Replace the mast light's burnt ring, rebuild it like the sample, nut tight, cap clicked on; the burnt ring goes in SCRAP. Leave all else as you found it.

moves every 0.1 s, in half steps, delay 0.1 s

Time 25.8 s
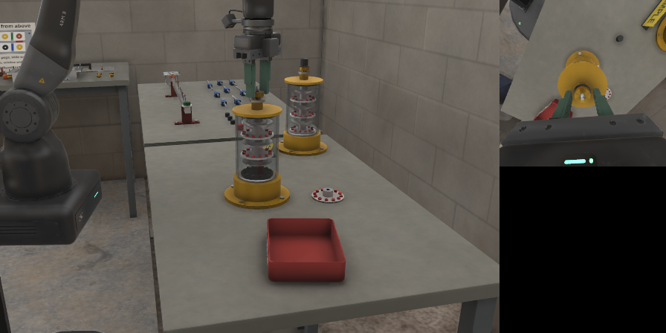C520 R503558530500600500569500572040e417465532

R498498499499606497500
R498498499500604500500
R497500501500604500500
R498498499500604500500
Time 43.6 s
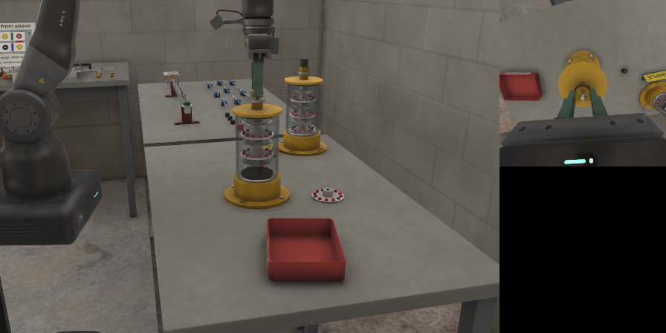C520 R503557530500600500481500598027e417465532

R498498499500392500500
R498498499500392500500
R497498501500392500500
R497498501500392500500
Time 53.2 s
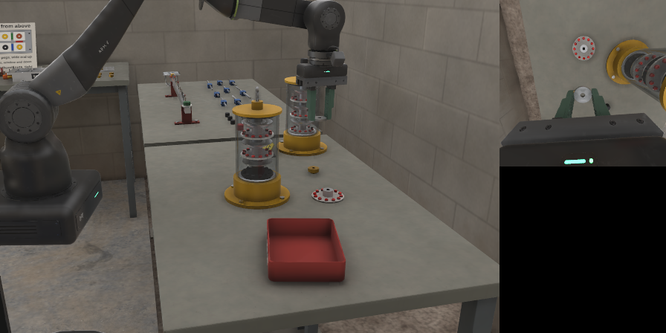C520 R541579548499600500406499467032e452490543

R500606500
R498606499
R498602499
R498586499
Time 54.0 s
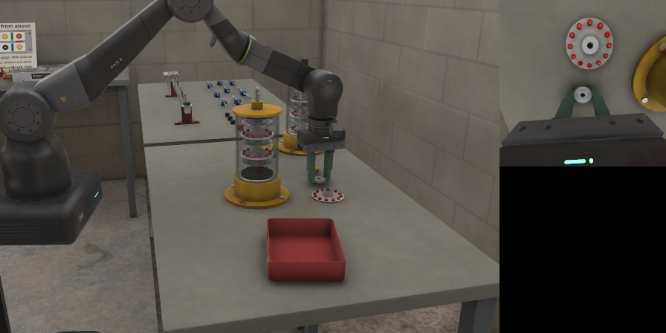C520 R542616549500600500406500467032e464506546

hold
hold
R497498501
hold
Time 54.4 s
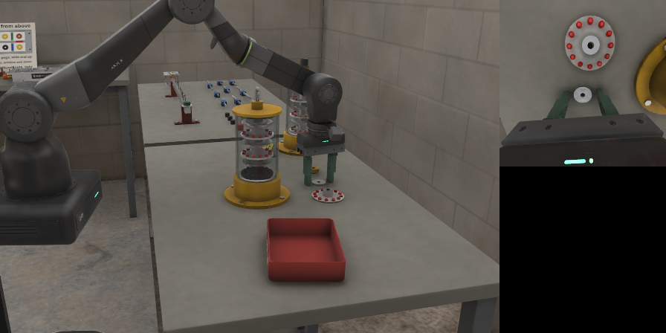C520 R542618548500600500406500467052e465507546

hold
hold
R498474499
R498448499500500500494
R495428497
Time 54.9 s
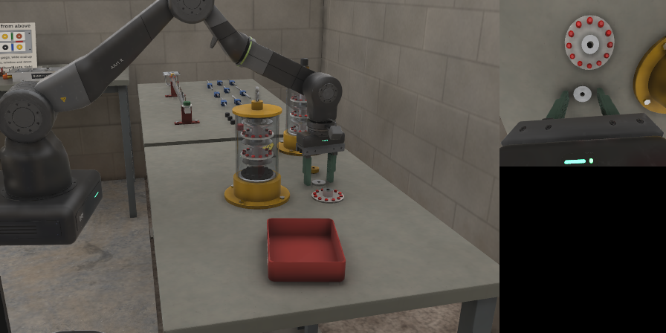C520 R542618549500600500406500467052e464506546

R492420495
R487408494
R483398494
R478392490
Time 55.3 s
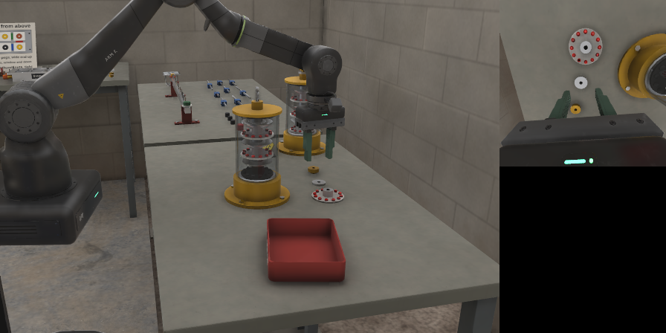C520 R541602548500600500406500467046e458497544

R475392486
R474392485
R471394486
R465396484
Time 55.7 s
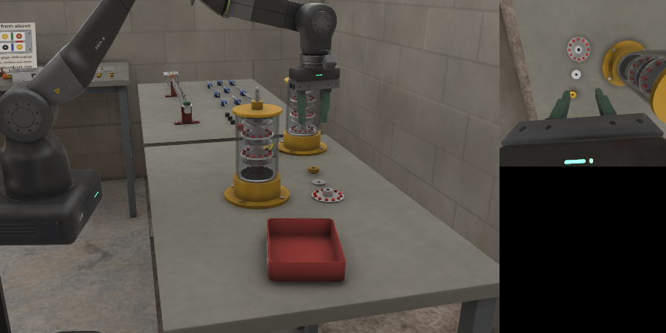C520 R536575546500600500406500467046e448486541

R460398481
R450404475
R440416471
R431440467
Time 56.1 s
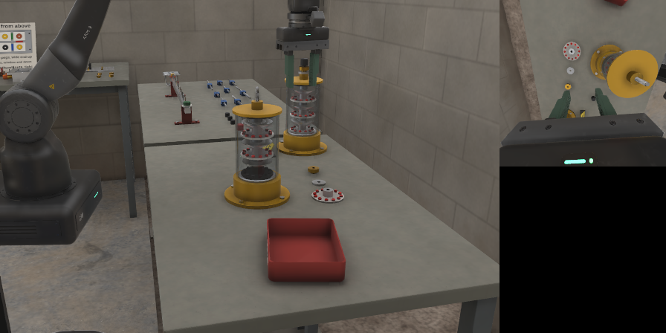C520 R527553541501600500406501467046e436476538

R423468464
R418496461
R422516462
R446534472
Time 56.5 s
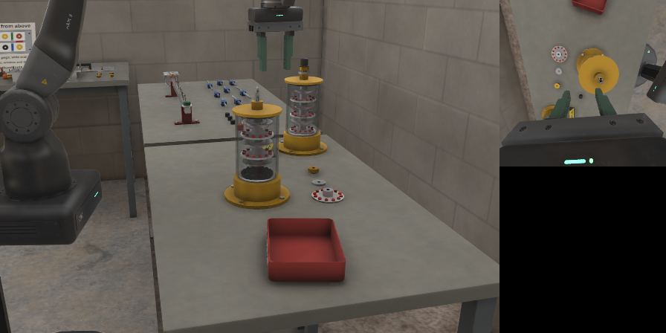C520 R513545535501600500406501467046e420466533

R471550486
R489562495
R496564499
R498552499
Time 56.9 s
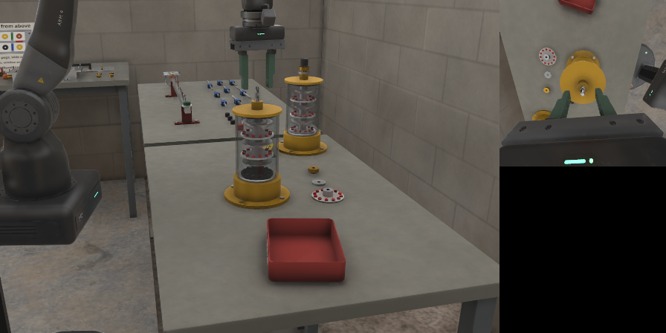C520 R503556530500600500406500467046e416465531

R498536499
R497518501
hold
hold
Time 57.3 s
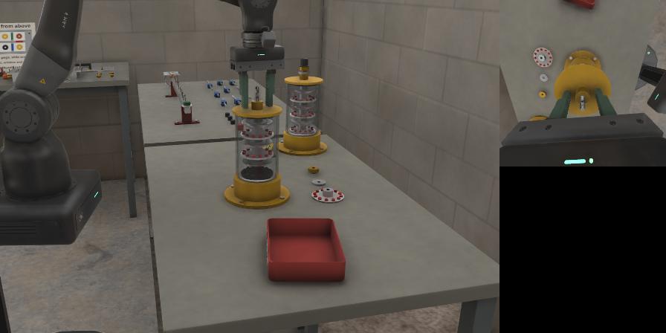C520 R503564530500600500406500467046e419466532

R498498499500500500468
hold
hold
hold
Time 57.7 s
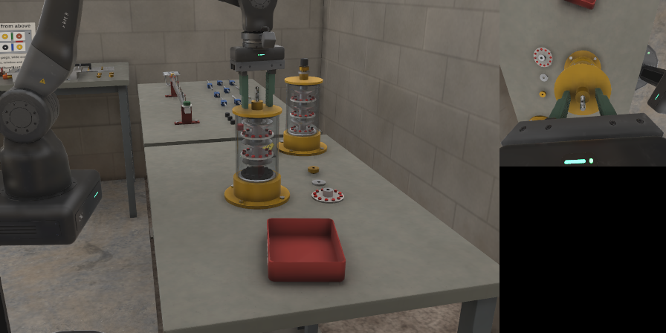C520 R503564530500600500406500467046e419466532

hold
hold
hold
hold
R497478501
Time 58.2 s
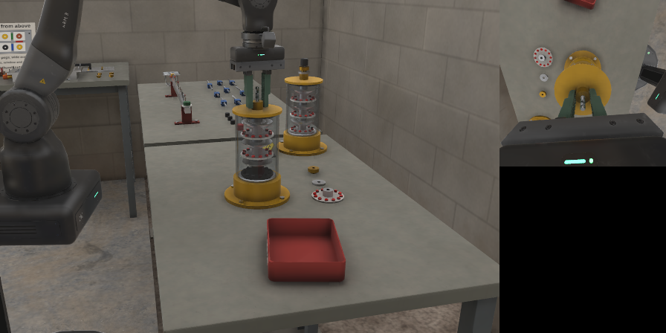C520 R503564530500600500406500467025e419466532

R497456501
R498432499
R498418499
R498420499
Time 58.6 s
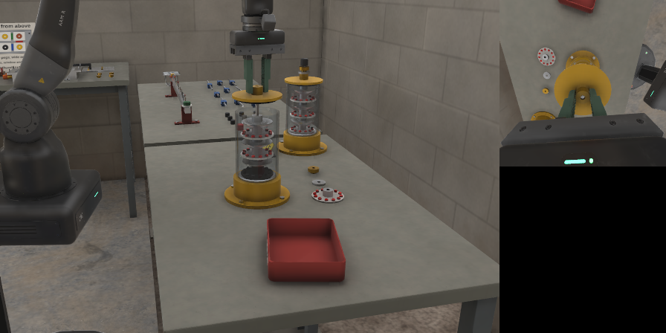C520 R503554530500600500406500467025e416465531

R495434497
R489450483
R481460464
R468476439
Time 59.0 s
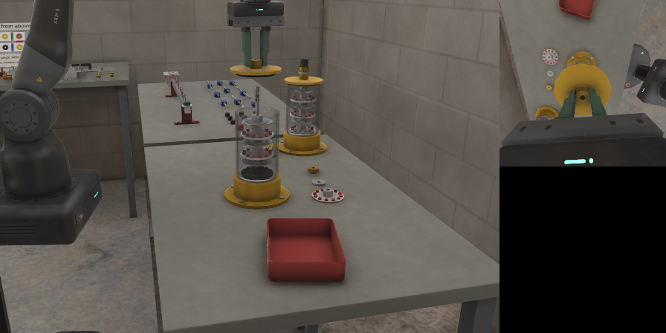C520 R502541527500600500406500466025e412463530

R457490422
R455510416
R455530416
R459552423
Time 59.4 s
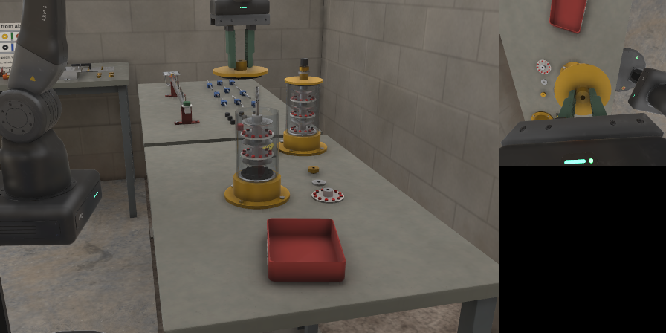C520 R494540513500600501406500467025e405461526

R464568434
R471580445
R476586456
R481592464
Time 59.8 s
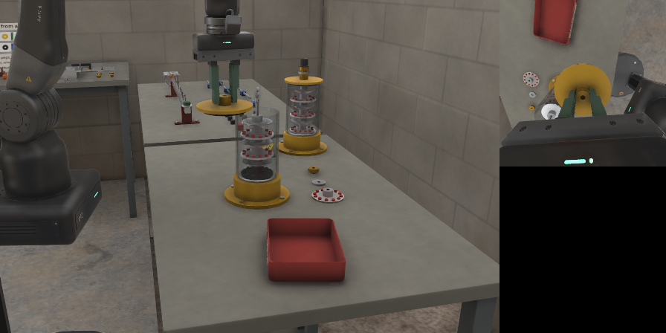C520 R486557496500600501406500467025e404461522

R482594469
R484596473
R486596477
R487598480
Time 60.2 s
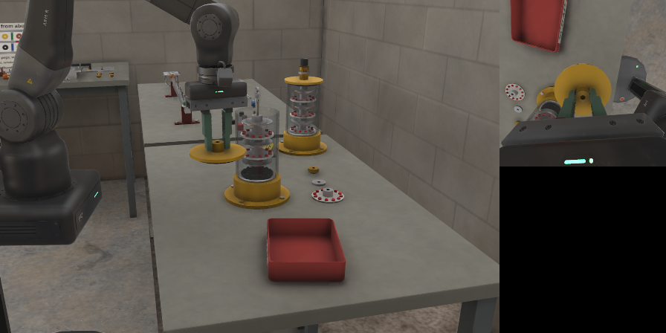C520 R483579489500600501406500467025e413464518

R486598481
R489596483
R490592486
R494574491
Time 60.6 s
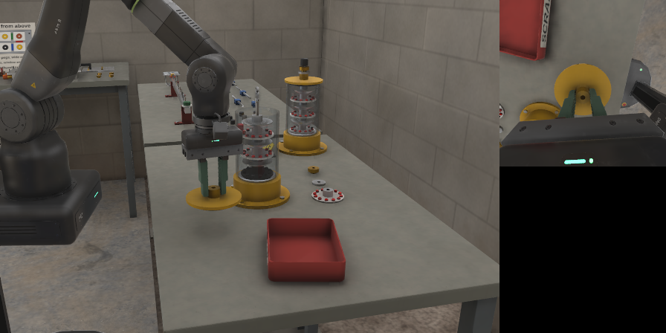C520 R481601485500600500406500467025e427470514

R495552497
R497536501
R497528501498500499521
R499514502
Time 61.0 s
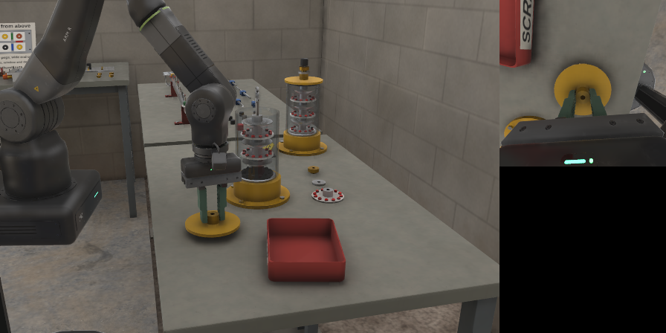C520 R480613484500600500406500467025e436476511

hold
hold
hold
hold
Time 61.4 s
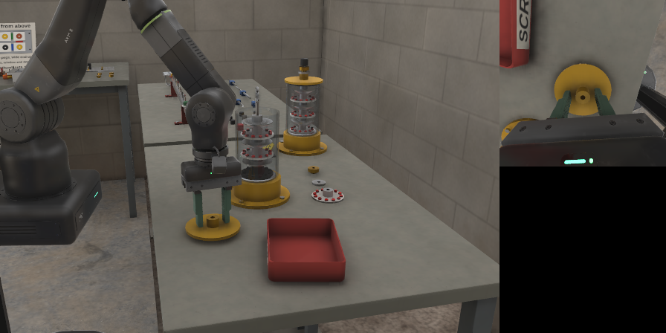C520 R480614484500600500406500467046e438477511

hold
hold
R497474501
R497448501500500500540
R499432504500500500540
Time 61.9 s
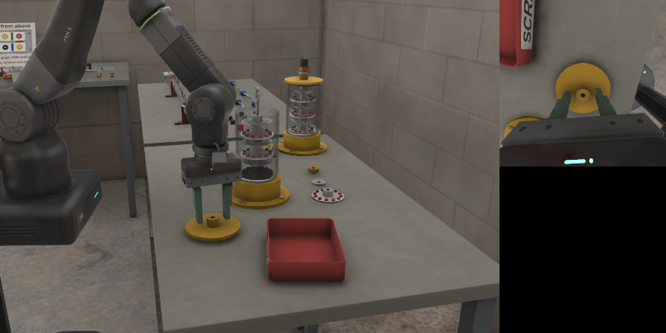C520 R480610484500600500406500467046e436476511

R502424508500500500540
R506410513500500500540
R509402520500500500540
R510398525500500500525
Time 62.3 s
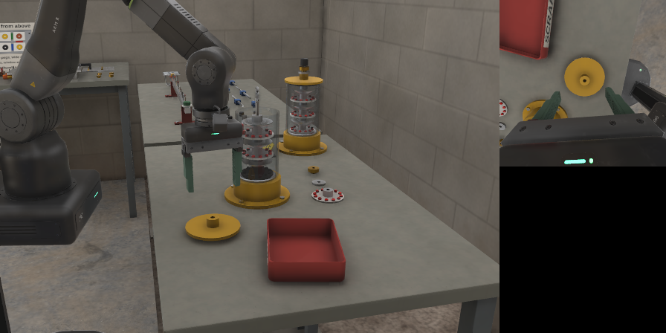C520 R481592486500600500406500467086e424469515

R512396529
R515396531
R517400537
R519402541
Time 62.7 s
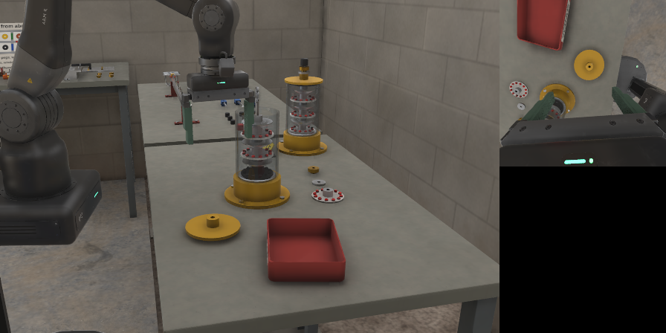C520 R484570493501600499406500466109e411463520

R522406547
R528416559
R534428570
R539448580
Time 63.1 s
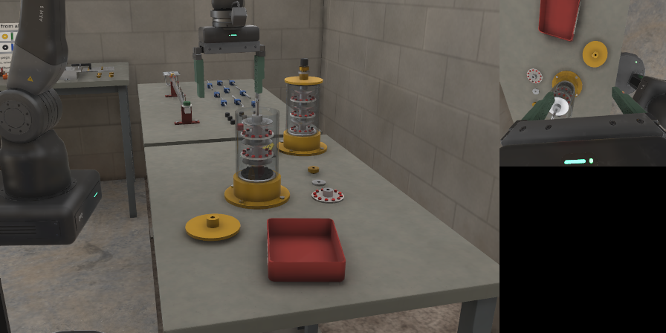C520 R490550505500600499406500467109e405461523

R543472588
R545496589
R540514581
R526532555
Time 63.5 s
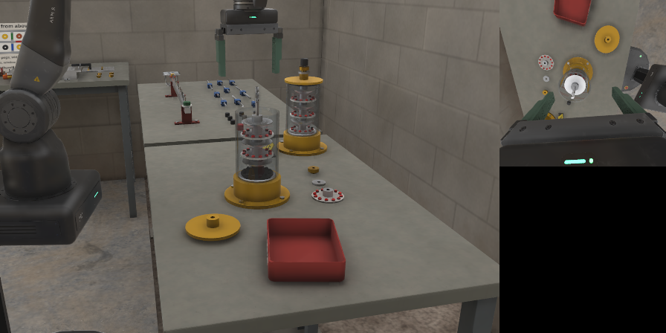C520 R500545524500600499406500466109e409462528

R512548529
R505562510
R499572502
R498574499
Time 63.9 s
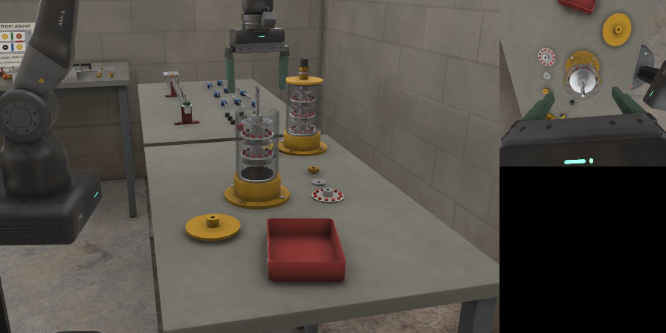C520 R503557530500600500406500466109e416465532

R498566499
R498552499
R496534499
R497516501
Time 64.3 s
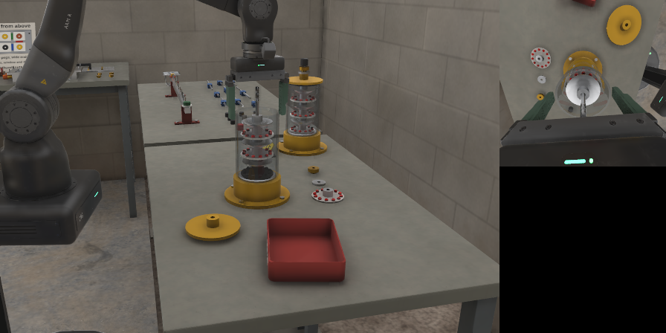C520 R503570530500600500406500466109e421467532

hold
R498498499
R498498499500500500485
hold
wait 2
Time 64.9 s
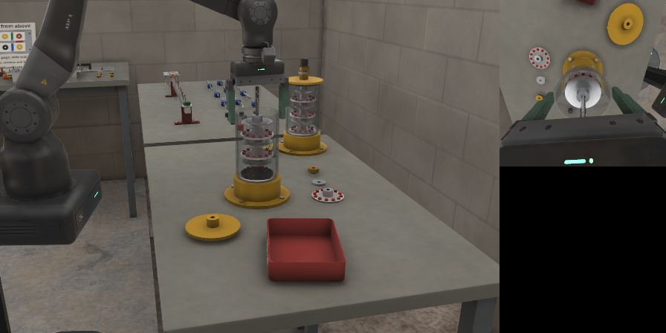C520 R503572530500600500406500466109e422468533

hold
hold
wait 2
R498484499
R498466499
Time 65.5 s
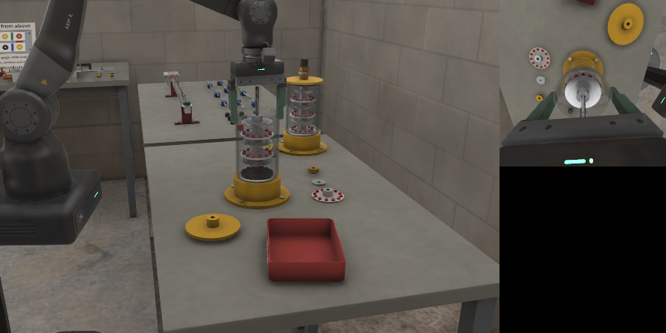C520 R503572530500600500406500466099e422468533

R496446499
R497430501
R498410499
R498396499
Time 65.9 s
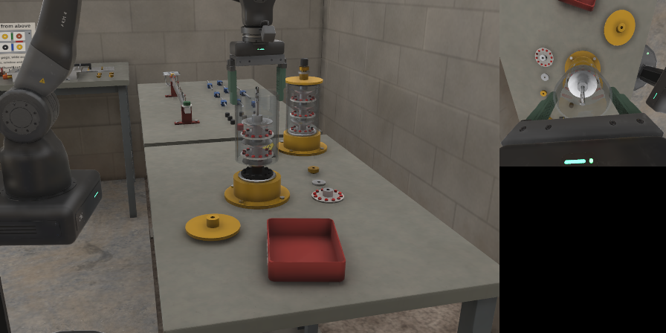C520 R503559530500600500406500466099e418466532

R498390499
R499392502
R500398500
R498404499
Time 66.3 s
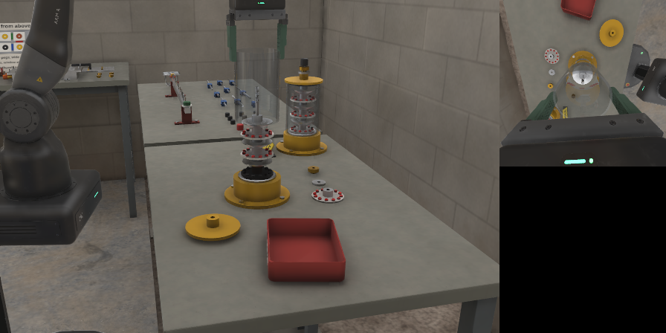C520 R503536530500600500406500466099e412463531

R494414498
R488426500
R469438499
R447452497
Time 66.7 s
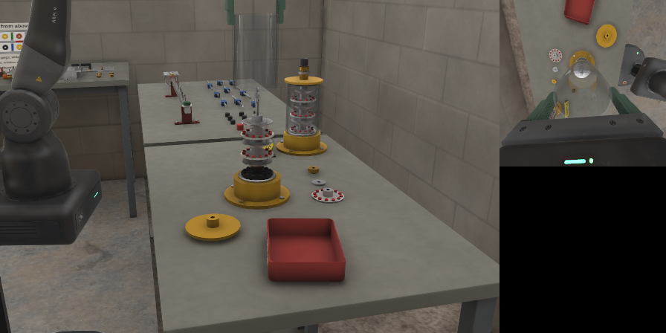C520 R501518530500600500406500466099e409462530

R420472495
R402492493
R396516495
R402538493
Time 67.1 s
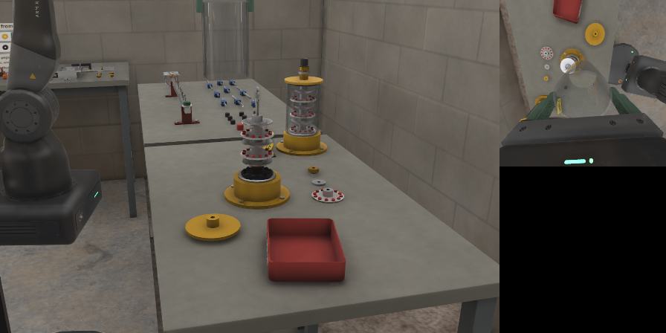C520 R483514529501600500406500467099e393458528

R418560494
R434578495
R454592497
R469600499
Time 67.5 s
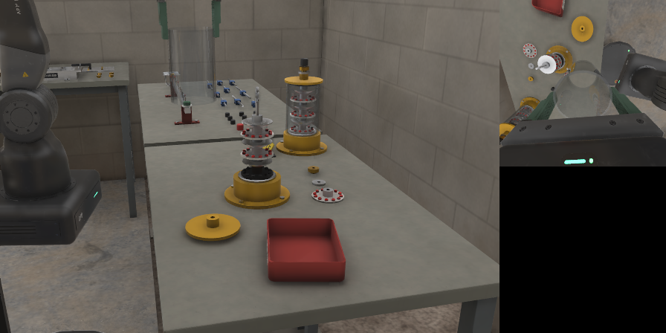C520 R468526528501600500406500466099e376457525

R484604499
R493604500
R498606499
R498606499
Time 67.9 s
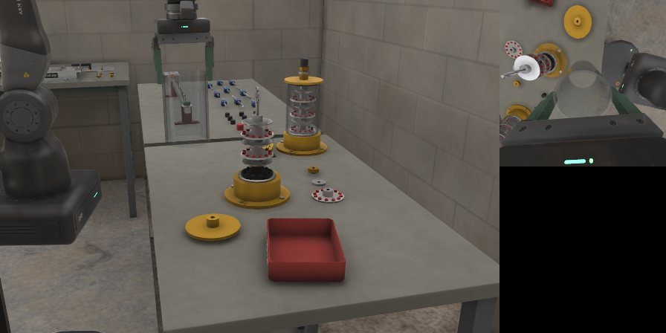C520 R463550527500600500406500466099e378457525

R500604500
R500598500
R498580499
R498560499
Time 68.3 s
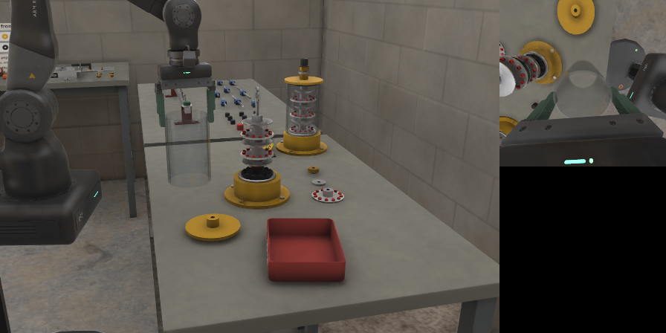C520 R464576527500600500406500466099e390458528

R499540502
R499530502500500500511
R498514499
hold
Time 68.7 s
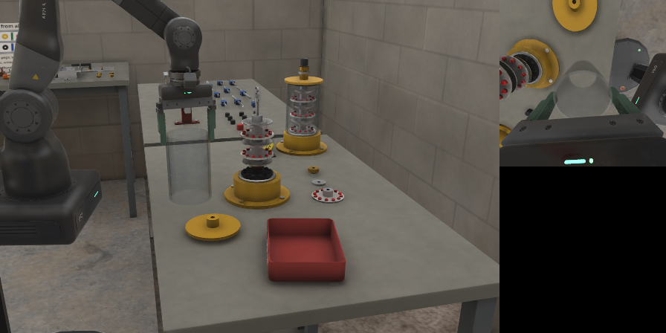C520 R464584528500600500406500466099e399459530

hold
R500500500
hold
hold
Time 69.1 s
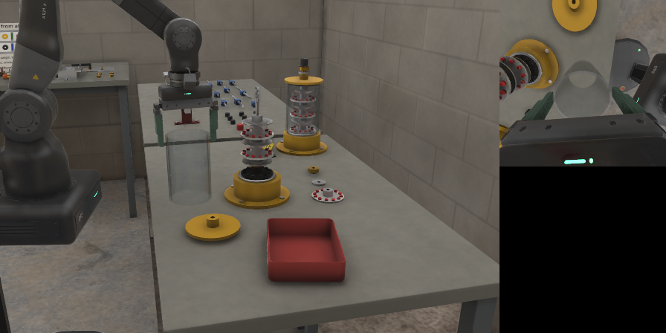C520 R464585527500600500406500466110e399459530

hold
R498476499
R500454500500500500460
R505440503494500498460
R513436509488500497460
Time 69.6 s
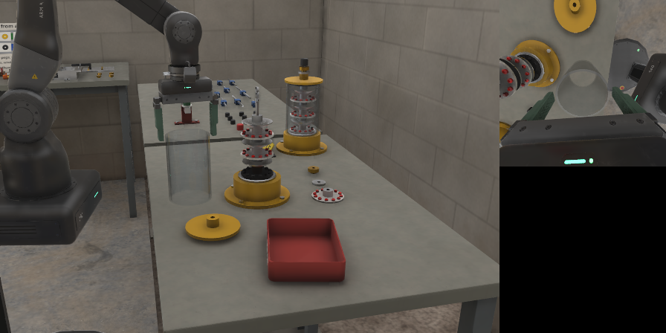C520 R464580527500600500406500467110e395459529

R529442514481500492460
R540454519473500490464
R547466523467500488500
R550474525467500488500
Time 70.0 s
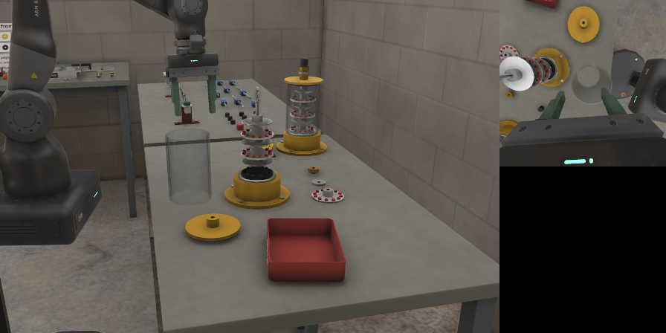C520 R469567530505599485406500466057e391458530

R552482527467500488500
R554488528467500488500
R555492529467500488500
R555494529467500488500
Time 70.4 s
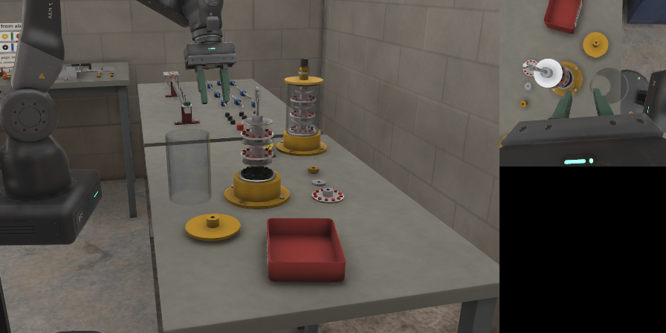C520 R481563536514591461406500467040e399460537

R557496523468500487500
R556498513470498488500
R549500494475498491500
R541504477483500494500
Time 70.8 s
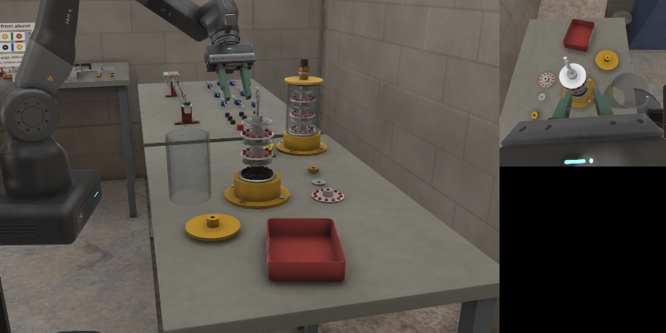C520 R494562541521577440406500466040e412465547

R534508455491500496500
R525512443497500498500
R514518449
R507522467
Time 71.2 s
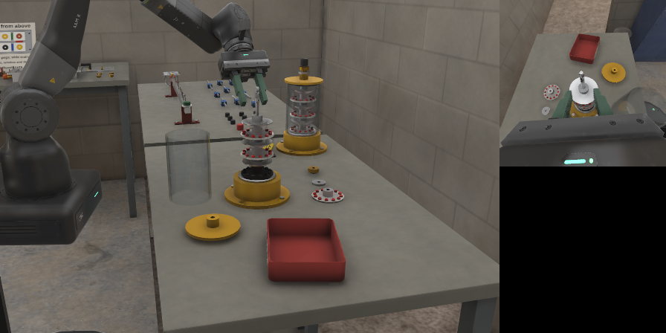C520 R502564533523571433406500467040e419469548

R504524479
R502522487
R500514493
hold
